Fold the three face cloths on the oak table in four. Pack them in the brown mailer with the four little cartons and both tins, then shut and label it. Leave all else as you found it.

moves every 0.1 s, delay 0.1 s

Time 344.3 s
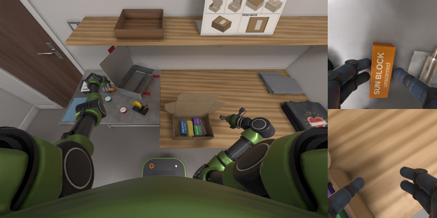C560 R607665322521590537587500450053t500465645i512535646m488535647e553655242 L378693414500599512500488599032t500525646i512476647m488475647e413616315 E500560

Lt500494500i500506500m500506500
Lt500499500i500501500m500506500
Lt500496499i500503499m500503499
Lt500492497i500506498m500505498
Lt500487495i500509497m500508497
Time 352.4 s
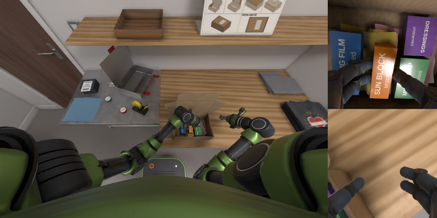C560 R606665323521591537587500450053t500465645i512535646m488535647e552655243 L549686321509600503600491500025t500521645i512479647m488478647e464652263 E500560

Lt500501500i500499500m500499500
L500499499t500502500i500498500m500497500
Lt500502500i500496500m500496500
Lt500502500
hold
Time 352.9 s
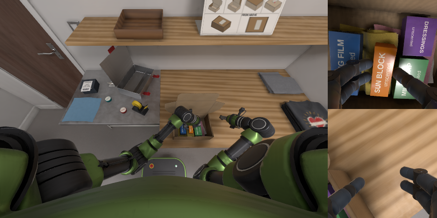C560 R606665323521591537587500450053t500465645i512535646m488535647e552655243 L550686321509600503600491500031t500524645i512476647m488476647e464651263 E500560

hold
L499487498t500501500i500499500m500498500
L498474497502500500500t500503500i500497500m500497500
L492460496504499501500
L483455495505498502500t500504500i500496500m500497500
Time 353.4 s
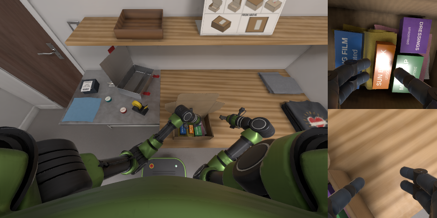C560 R606665323521591537587500450053t500465645i512535646m488535647e552655243 L550681321509599505600491500036t500527645i512473647m488473647e465651263 E500560

L471461495505496502500t500503500
L462473496505495502500t500503500m500498500
L454485498504494503500
L450491499504494503500t500502500i500498500m500498500
L446495500504494503500
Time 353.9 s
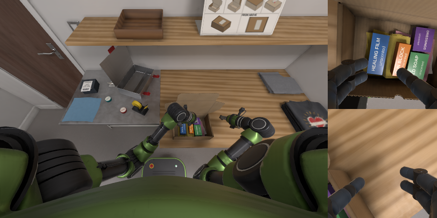C560 R606665323521591537587500450053t500465645i512535646m488535647e552655243 L533668320505599513600494507044t500531646i512470647m488470647e458653258 E500560

L444497501504494503500t500502500i500498500m500498500
L442497501504494503500
L440497502503493503500t500502500i500498500m500498500
L439498502503493503500
L439498503504494503500t500502500i500498500m500498500
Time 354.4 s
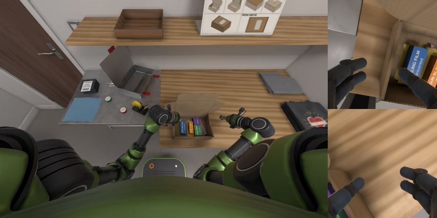C560 R606665323521591537587500450053t500465645i512535646m488535647e552655243 L508667321500598519599497516048t500533645i512468647m488468647e446655247 E500560

L440499503504494503500
L441499503504494503500t500502500i500498500m500498500
L442500504503494503500
L443500505503495503500t500502500i500498500
L443500507503495502500m500499500
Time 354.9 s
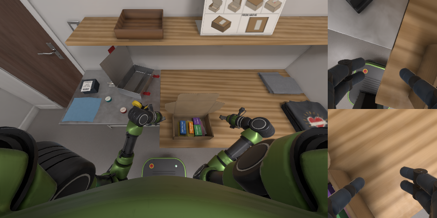C560 R607665323521591537587500450053t500465645i512535646m488535647e553655243 L484666323495597523597499523052t500535645i512466647m488466647e442654237 E500560

L443501508503496502500m500498500
L443501510502496502500t500501500i500499500
L443501512502496502500t500501500i500498500
L443502515502496501500
L443502516502496501500t500502500m500499500
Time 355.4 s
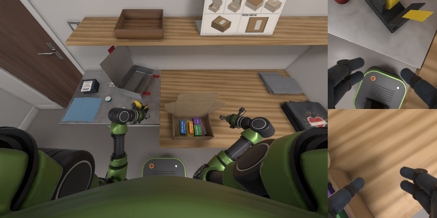C560 R607665323521590537587500450053t500465645i512535646m488535647e553655243 L460667328492596526596500529055t500537645i512464647m488464647e445654232 E500560

L444503518503496502500
L445503519503496502500t500502500i500499500m500498500
L446503520502496502500
L446503521502496501500t500502500i500498500m500498500
L448504522502496501500t500501500
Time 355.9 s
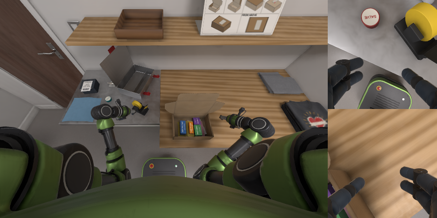C560 R607665323521591537587500450053t500465645i512535646m488535647e553655243 L433668337490595529594500535059t500539645i512463647m488463647e447655242 E500560

L450504523502496502500t500501500i500498500
L452504524502496502500t500501500m500499500
L454504525502496501500
L455504528501496501500
L456505532500497500500i500499500m500499500
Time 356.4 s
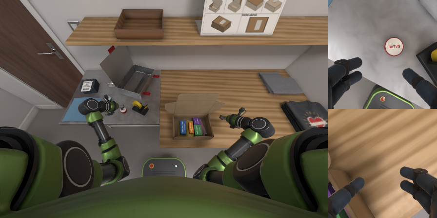C560 R607665323521590537587500450053t500465645i512535646m488535647e553655243 L414670347487594531592499540061t500540645i512461647m488462647e443655253 E500560

L457506536499497500500
L458507540
L460509543500497500500
L462510544500497500500t500501500m500499500
L465512544499497500500
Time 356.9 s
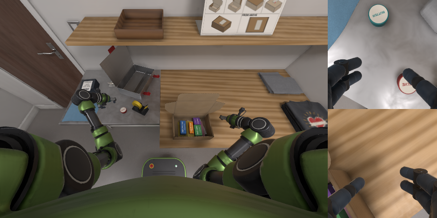C560 R607665323521590537587500450053t500465645i512535646m488535647e553655243 L394675366487595529590499544062t500540645i512461647m488461647e429649273 E500560

L468514544
L472518541499498500500
L476521538499498500500
L483523530498499499500
L489522522498499499500
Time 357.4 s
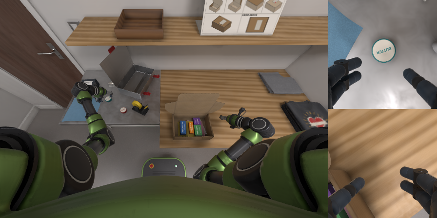C560 R607665322521590537587500450053t500465645i512535646m488535647e553655243 L382683384487596525588500547063t500541645i512461647m488460647e419640289 E500560

L495515512
hold
hold
hold
hold
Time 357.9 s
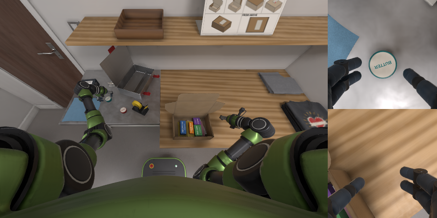C560 R607665322521590537587500450053t500465645i512535646m488535647e553655243 L380687387487596524588500547063t500541645i512461647m488460647e417638292 E500560

hold
hold
L501499499
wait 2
L499507503t500497500i500502500m500502500
L498515506499500500500t500494500i500505500m500505500
L497519507t500498500i500502500m500502500
L497516505499500499500t500494499i500505499m500505499
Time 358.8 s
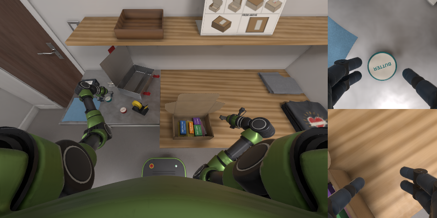C560 R607665323521590537587500450053t500465645i512535646m488535647e553655243 L380689388487596524588500547059t500539645i512462647m488462647e417637293 E500560

L499510502t500501500i500499500m500499500
Li500499500m500499500
hold
Lt500496500i500504500m500504500
Li500505500m500505500
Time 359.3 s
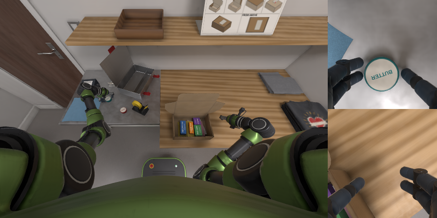C560 R607665322521590537587500450053t500465645i512535646m488535647e553655243 L379694390488597523588500547057t500537645i512463646m488463646e416636295 E500560

Lt500495500
Lt500495500i500505500m500505500
Lt500495500i500505500m500505500
Lt500501500i500505500m500499500
Lt500501500i500505500
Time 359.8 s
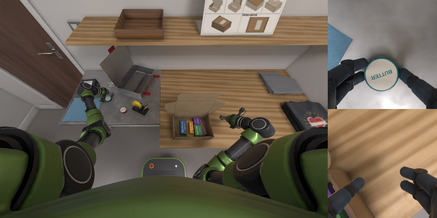C560 R607665322521590537587500450053t500465645i512535646m488535647e553655243 L380694390488597523588500547046t500532646i512470647m488468647e416636295 E500560

L500499499t500496499i500502499m500503499
Lt500490498i500503499m500507499
Lt500486497i500506498m500510498
Li500508498
hold
Lt500490498
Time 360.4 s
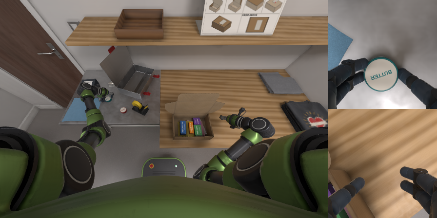C560 R607665322521590537587500450053t500465645i512535646m488535647e553655243 L379694390488597523588500547044t500530645i512471646m488468646e416636295 E500560

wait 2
L502487496
L505476491501501501500
L512467482502501502500
L519466473503501502500
L526469465504501502500
